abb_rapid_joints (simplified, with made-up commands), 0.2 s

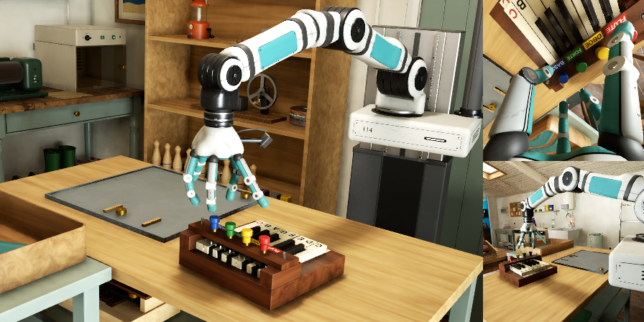R joints 16 62 46 0 73 0, 762 -194 965, 0 1 -100, 96 -28 0, 64, tips 0 -41 152, 103 -33 138, 23 32 152, -23 32 152, -106 -35 135. Torso joints 703. Base. Camera 1770 367 1358, -86 -43 -26, -46 89 5
MoveAbsJ [15.6,61.9,45.5,0.3,72.6,0.4], v10, fine, tool0;
g_MoveTo 63.8;
Set_thumb [0.0,-41.1,152.2];
Set_index [102.8,-33.1,137.9];
Set_middle [22.9,31.8,152.2];
Set_ring [-23.2,31.9,152.0];
Set_little [-106.4,-34.5,134.8];
Set_torso [703.3];
Set_base [0.0,0.0,0.0];

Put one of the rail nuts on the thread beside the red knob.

g_MoveTo 158.1;
Set_thumb [0.0,-88.7,146.8];
Set_index [85.5,-28.1,146.4];
Set_middle [52.4,72.0,146.9];
Set_ring [-52.7,72.5,146.7];
Set_little [-86.0,-27.9,146.5];
